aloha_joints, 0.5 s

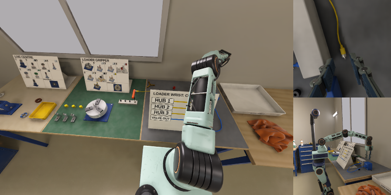R joints 9 69 -44 51 48 78 45, 627 -264 950, -1 13 -99, 100 0 -1, 36. Torso joints 430. Base. Camera -5 141 1559, 62 5 -79, 8 -100 0
[0.165, 1.209, -0.762, 0.889, 0.832, 1.357, 0.789, 0.26, 0.430, 0.000, 0.000, 0.000]

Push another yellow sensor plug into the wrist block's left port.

[0.166, 1.309, -0.710, 0.891, 0.851, 1.245, 0.774, 0.26, 0.430, 0.000, 0.000, 0.000]
